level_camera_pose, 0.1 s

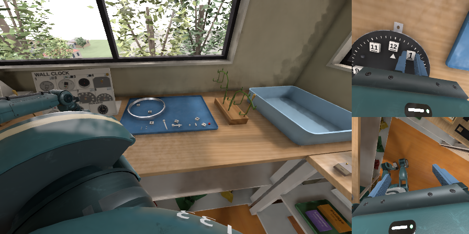R 447 87 -81, 0 100 0, 71 0 -71, 110. L -460 439 461, -2 98 19, 100 0 6, 21. Base. Head 45 38. Camera 490, 0 62 79, 100 0 0
R612522230500600500571500429110 L385610365498598519600500506021 B500500500 E500500

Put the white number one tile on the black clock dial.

L385611365498598519600500506010
